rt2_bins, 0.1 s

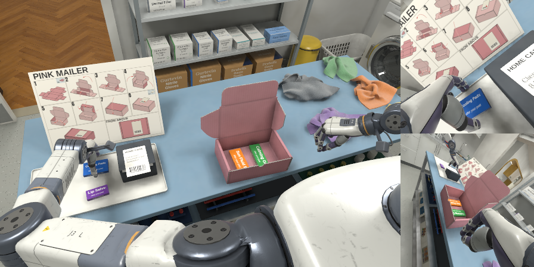R 447 -246 141, 10 14 -99, 60 78 17, 0, tips 15 41 124, 24 50 125, 6 50 125, -10 41 60, -22 40 55. L 621 493 32, 0 0 -100, -100 -4 0, 76, tips 15 -1 125, 24 -92 125, 6 -92 125, -10 -40 66, -21 -39 59. Base. Camera -34 267 833, 66 -15 -74, -21 -98 1

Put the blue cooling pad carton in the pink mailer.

0 128 128 128 128 128 128 255 128 128 128 128 128 128 128 128 128 128 128 128 128 128 128 128 128 125 128 128 128 55 128 128 128 128 128 128 128 128 128 128 128 128 128 128 128 128 128 128
